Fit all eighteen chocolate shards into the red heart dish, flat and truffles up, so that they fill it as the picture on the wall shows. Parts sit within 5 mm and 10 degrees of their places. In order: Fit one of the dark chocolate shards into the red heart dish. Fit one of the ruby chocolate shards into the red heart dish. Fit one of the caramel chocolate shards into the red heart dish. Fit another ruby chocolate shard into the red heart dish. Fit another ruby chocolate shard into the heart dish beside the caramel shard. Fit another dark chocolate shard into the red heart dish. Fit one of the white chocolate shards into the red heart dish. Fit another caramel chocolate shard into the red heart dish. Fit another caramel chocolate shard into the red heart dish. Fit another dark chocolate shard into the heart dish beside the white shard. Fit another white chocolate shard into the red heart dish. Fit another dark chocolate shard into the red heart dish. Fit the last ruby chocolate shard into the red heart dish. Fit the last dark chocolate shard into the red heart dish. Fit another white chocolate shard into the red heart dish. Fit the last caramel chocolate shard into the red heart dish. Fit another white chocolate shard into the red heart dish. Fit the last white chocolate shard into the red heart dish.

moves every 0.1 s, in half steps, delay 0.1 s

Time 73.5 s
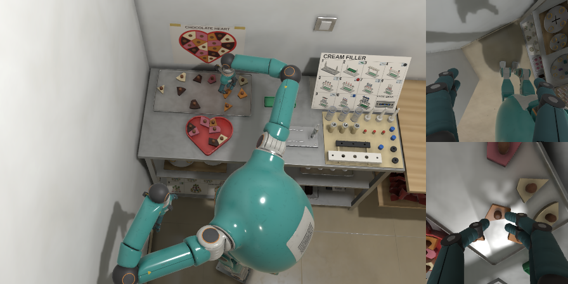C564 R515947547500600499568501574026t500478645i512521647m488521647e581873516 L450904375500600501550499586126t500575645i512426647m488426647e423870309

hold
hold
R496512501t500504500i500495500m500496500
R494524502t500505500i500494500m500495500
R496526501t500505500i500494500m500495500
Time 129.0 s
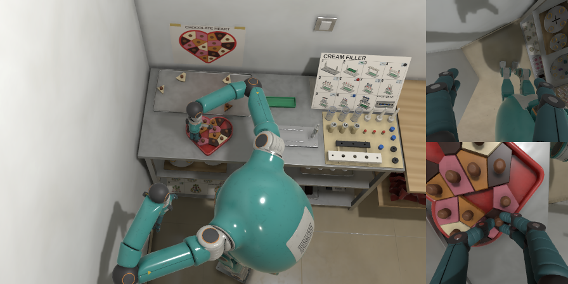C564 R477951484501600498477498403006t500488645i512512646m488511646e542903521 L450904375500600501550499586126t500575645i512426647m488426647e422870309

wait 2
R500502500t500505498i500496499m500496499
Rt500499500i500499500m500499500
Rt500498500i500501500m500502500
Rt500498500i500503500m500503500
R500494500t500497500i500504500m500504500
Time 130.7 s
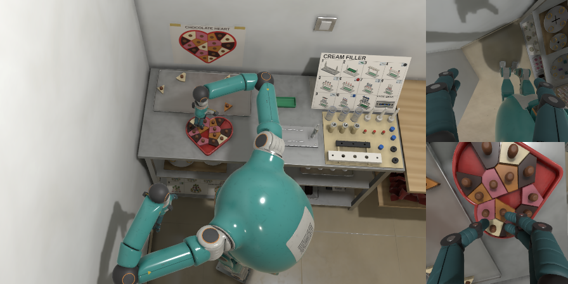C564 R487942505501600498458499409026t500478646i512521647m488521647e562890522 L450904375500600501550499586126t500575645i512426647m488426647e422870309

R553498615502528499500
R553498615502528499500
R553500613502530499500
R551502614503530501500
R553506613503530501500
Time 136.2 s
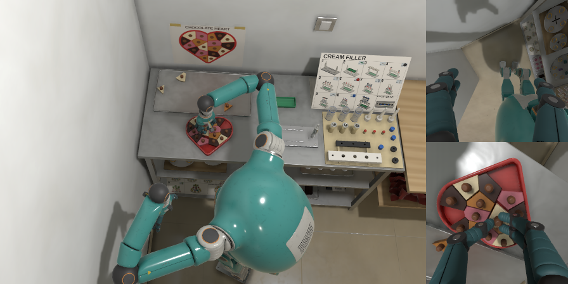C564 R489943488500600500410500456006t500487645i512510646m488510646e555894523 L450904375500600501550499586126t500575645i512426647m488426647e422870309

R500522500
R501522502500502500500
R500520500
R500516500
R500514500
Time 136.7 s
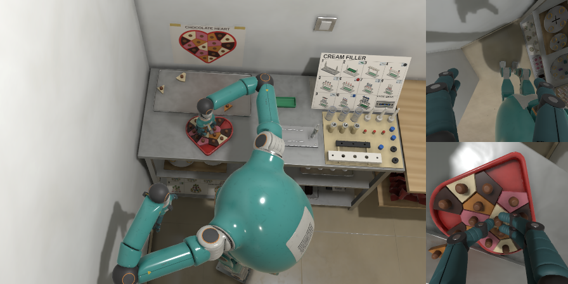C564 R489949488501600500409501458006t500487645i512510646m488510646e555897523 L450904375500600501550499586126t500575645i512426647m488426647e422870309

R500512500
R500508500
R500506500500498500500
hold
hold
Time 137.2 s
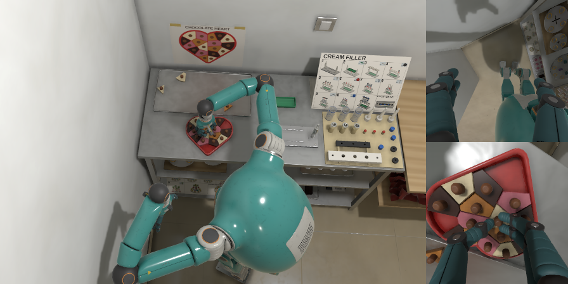C564 R489951488501600500409501458006t500487645i512511646m488510646e555898522 L450904375500600501550499586126t500575645i512426647m488426647e422870309

hold
Rt500505499i500496499m500496499
R500502500t500501500i500499500m500499500
Rt500499500i500501500m500501500
Rt500497500i500503500m500503500
R500496500t500496500i500504500m500504500
R500488500t500492500i500509500m500509500
R501478502t500494500i500508500m500509500
R501470504m500506500
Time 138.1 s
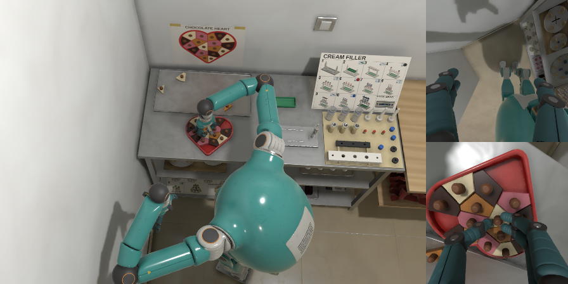C564 R489950488501600500409501458020t500480645i512517647m488517647e555897523 L450904375500600501550499586126t500575645i512426647m488426647e422870309

R508468512i500502500
R517472528500502500500
R533480550
R547488569
R558496584
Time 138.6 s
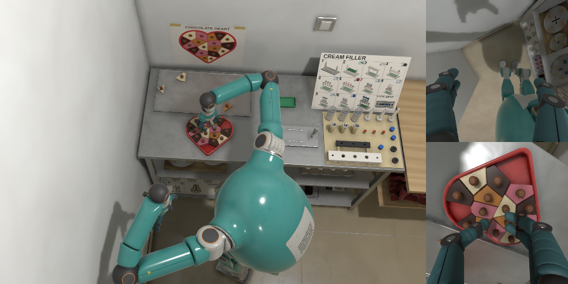C564 R494943497500600500409501458026t500478645i512521647m488521647e567887522 L450905375500600501550499586126t500575645i512426647m488426647e422870309

R563502593500502500500
R564508595
R560510590
R551512576
R540512559502502499500
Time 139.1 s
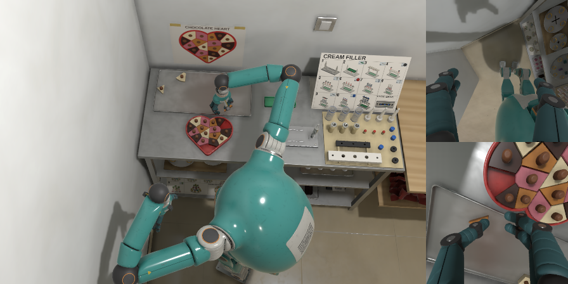C564 R509944519500600500409500460026t500478645i512521647m488521647e582868515 L450904375500600501550499586126t500575645i512426647m488426647e422870309

R524510536
R512506519
R504504507500500500500
hold
hold
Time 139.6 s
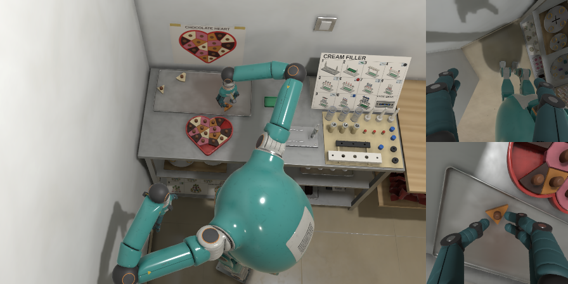C564 R515946528500600500408500460026t500478645i512521647m488521647e584863512 L450904375500600501550499586126t500575645i512426647m488426647e422870309

hold
hold
R504512499t500505500i500495500m500495500
R506524498
R504526499t500505500i500495500m500495500
R502522499t500505500i500495500m500495500
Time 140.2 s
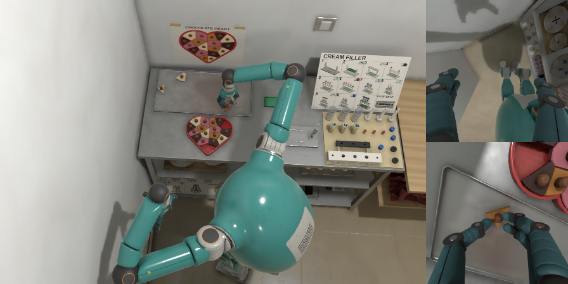C564 R516950528500600500408500461017t500483645i512516647m488517647e584864512 L450904375500600501550499586126t500575645i512426647m488426647e422870309

R500516500t500505500i500495500m500495500
R500508500t500505500i500495500m500495500
Rt500505500i500495500m500494500
Rt500502499i500498499m500498499
Rt500505497i500496498m500496498
Rt500509496i500493497m500493497
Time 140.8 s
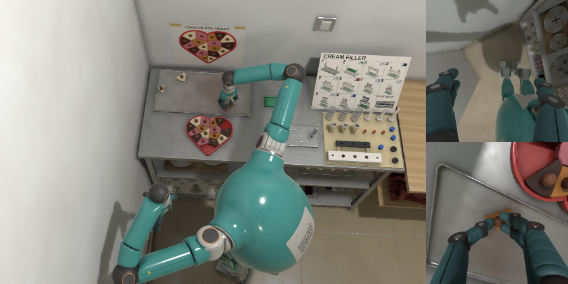C564 R516952528500600500408500461008t500487646i512512647m488512647e584865513 L450904375500600501550499586126t500575645i512426647m488426647e422870309

R500494500t500510496i500493497m500493497
R497484499i500493497m500492497
R494474489500496500500i500493497
R488466476500490500500
R477464453500480500500
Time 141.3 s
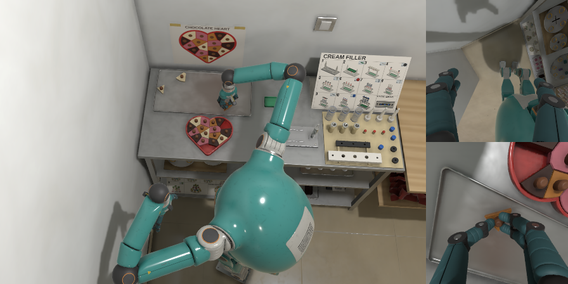C564 R515948526500600500409500458006t500488645i512511646m488512647e584864512 L450904375500600501550499586126t500575645i512426647m488426647e422870309

R465464429500470500500
R453472406499460498500
R445482392498454501500e456580539
R443492386498452501500e429592541
R442498384500452500500
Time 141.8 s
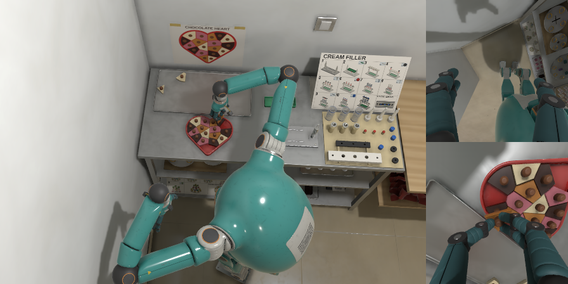C564 R502941500500600500432500427006t500488645i512511646m488512647e575878519 L450904375500600501550499586126t500575645i512426647m488426647e422870309

R445502385500452500500
R446502391497456499500
R454502408497462499500
R464504427498470501500
R479508454498482501500
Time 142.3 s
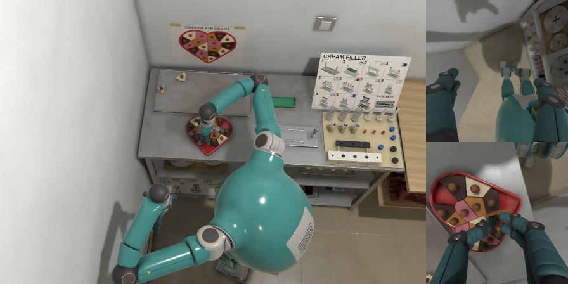C564 R490941475500600500463500407006t500488645i512511646m488512647e549897522 L450905375500600501550499586126t500575645i512426647m488426647e422870309

R491510478498490501500
R498508492
R499506498
R500504500
hold
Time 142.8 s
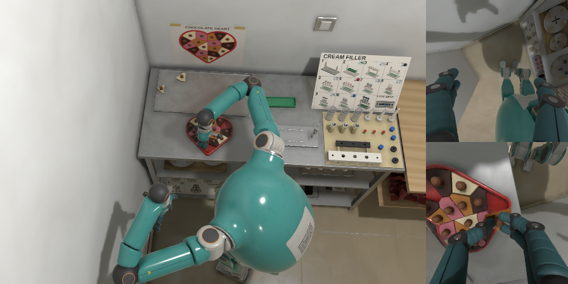C564 R488943470500600499469499405006t500488645i512511646m488512647e541901521 L450904375500600501550499586126t500575645i512426647m488426647e422870309

hold
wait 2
R501510502501498502500
R503518501502496506500
R503522501
R502522499501498502500
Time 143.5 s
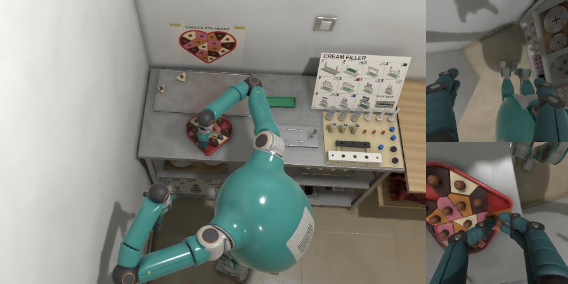C564 R488945470497600500470499404006t500488645i512511646m488512647e544902521 L450904375500600501550499586126t500575645i512426647m488426647e422870309

R500520500
R500516500
R500514500
R500512500
R500508500
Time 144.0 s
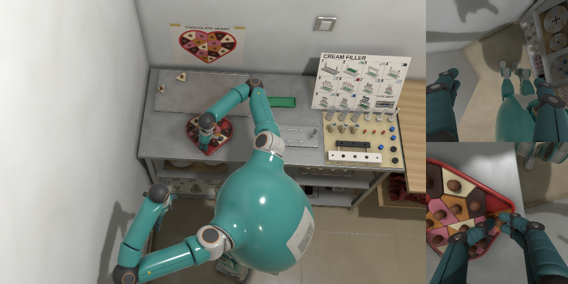C564 R488950470497600500471499404006t500488645i512511646m488512647e544904521 L450904375500600501550499586126t500575645i512426647m488426647e422870309

R499506498
hold
hold
R501500502
hold
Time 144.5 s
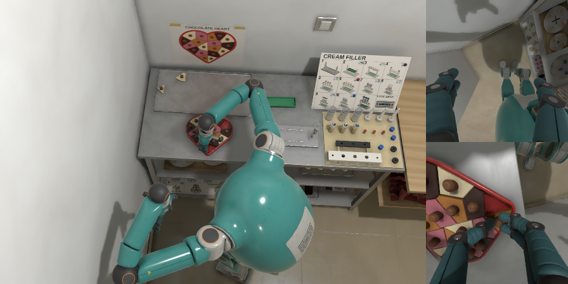C564 R488951470497600500471499404006t500488645i512511646m488512647e544905521 L450904375500600501550499586126t500575645i512426647m488426647e422870309

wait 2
Rt500504498i500497499m500496498
R500502500t500499500i500499500m500499500
Rt500499500i500502500m500502500
R500500500t500498500i500503500m500503500
R500490500t500497500i500504500m500504500
R500476500t500492500i500509500m500508500
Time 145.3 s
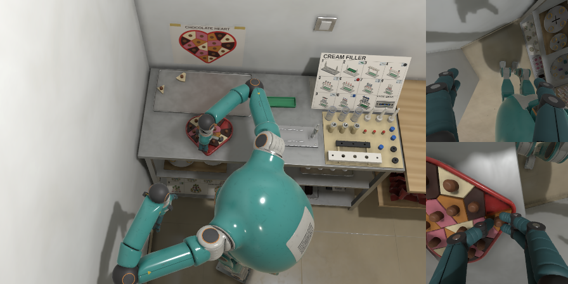C564 R488951470497600500471499404011t500486645i512513646m488514647e544904521 L450904375500600501550499586126t500575645i512426647m488426647e422870309

R500456500
R498442501500502500500i500505500
R499436504500514500500
R499440509500526500500e499448504
R499452517497546499500e512440505
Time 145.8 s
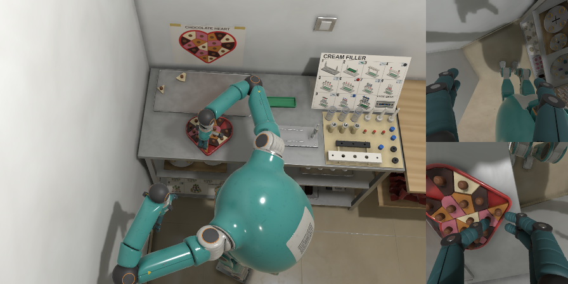C564 R488939471497600500467499406025t500478645i512521646m488521647e543898521 L450904375500600501550499586126t500575645i512426647m488426647e422870309

R501466523497566499500
R500482527497580499500m500499500
R499494530498588501500
R500500532498592501500
R500502532497592499500
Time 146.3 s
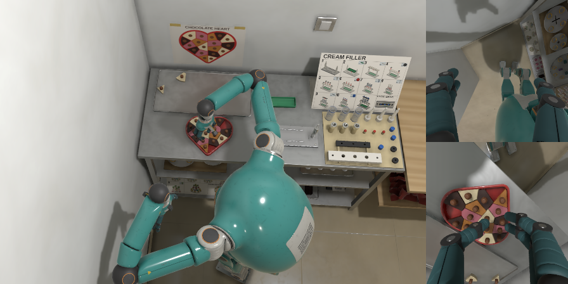C564 R488931478498600500413498451025t500478645i512521646m488521647e548888522 L450905375500600501550499586126t500575645i512426647m488426647e422870309

R500500534497592499500
R500500532500592500500
R500500532500590500500
R499500530500586500500
R500500525500574500500e515486500
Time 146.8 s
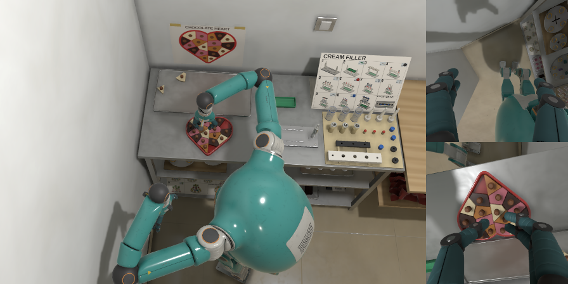C564 R488931487499600500406499534025t500478645i512521646m488521647e553886523 L450904375500600501550499586126t500575645i512426647m488426647e422870309

R500500519500556500500
R500500513500534500500
R500500506500518500500
hold
hold
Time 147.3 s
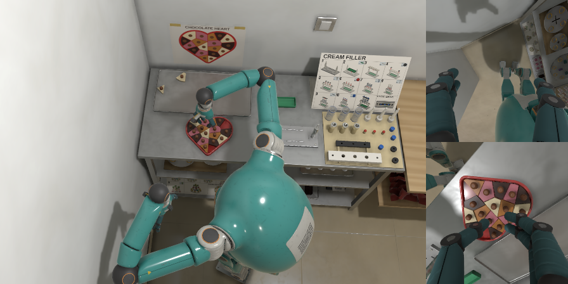C564 R488931490500600500426500567025t500478645i512521646m488521647e555884522 L450904375500600501550499586126t500575645i512426647m488426647e422870309

B501500501
B507503511
B516507528
B523510541
B525510542
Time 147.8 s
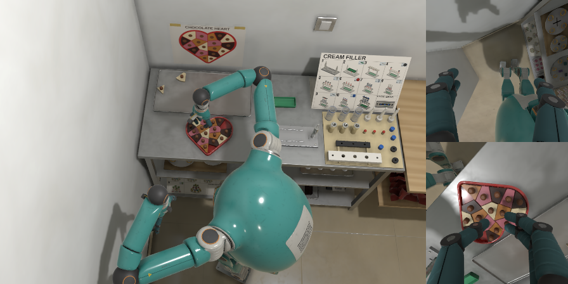C564 R478931488499600500422499562025t500478645i512521646m488521647e539884524 L446904370499600501546499589126t500575645i512426647m488426647e422870301

B518507530
hold
hold
hold
hold
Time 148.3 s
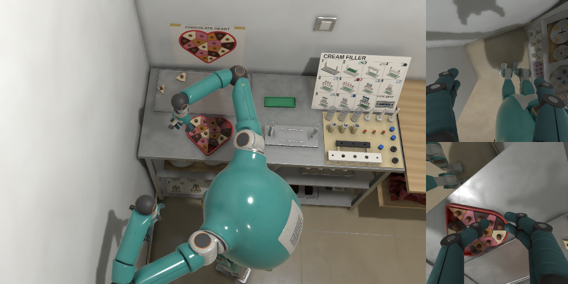C564 R463931484500600500418500557025t500478645i512521646m488521647e526884524 L440904364500600501539499592126t500575645i512426647m488426647e421870295

hold
hold
hold
hold
hold
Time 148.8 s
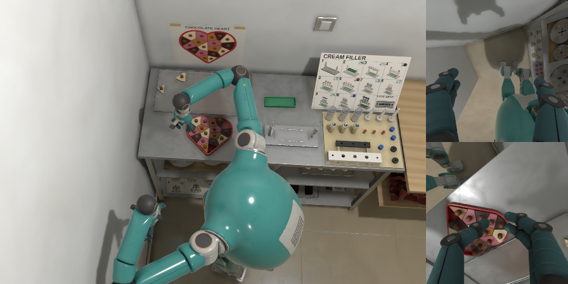C564 R464931484500600500418500557025t500478645i512521646m488521647e526884524 L440904364500600501539499592126t500575645i512426647m488426647e421870296

R500500506500496500500
R499500517500492500500
R498500539500478500500
R495500564500464500500
R494500594500448500500
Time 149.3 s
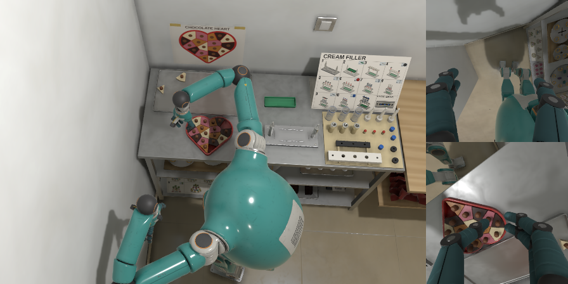C564 R463931488500600500413500549025t500478645i512521646m488521647e528883524 L440904364500600501539499592126t500575645i512426647m488426647e421870296

R495500615501436497500
R493504624502430499500
R492508626502426499500
R493516628502426499500
R493522628502426499500
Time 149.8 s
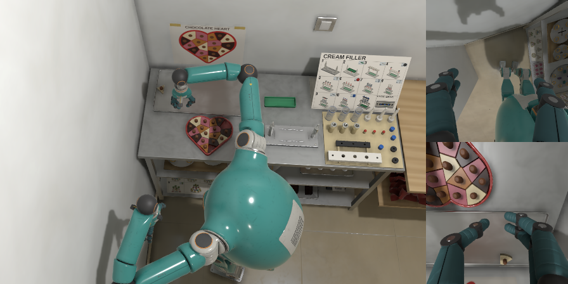C564 R461932518500600500400500493025t500478645i512521646m488521647e536882524 L440904364500600501539499592126t500575645i512426647m488426647e421870296

R493528630502426499500
R493532628502426499500
R492534626502426499500
R490534621502430499500e435522493
R490530602502440499500
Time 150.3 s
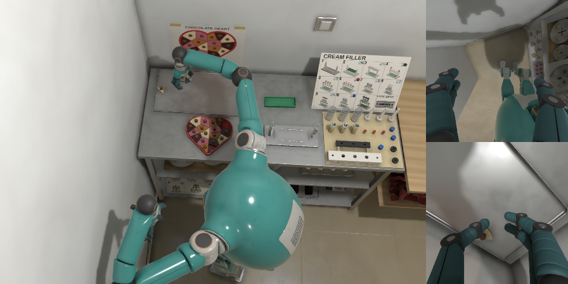C564 R459941557500600499432499427025t500478645i512521646m488521647e524890524 L440904364500600501539499592126t500575645i512426647m488426647e421870296

R493526578502454499500
R496520545502470499500
R497512522504484499500
hold
R496502501
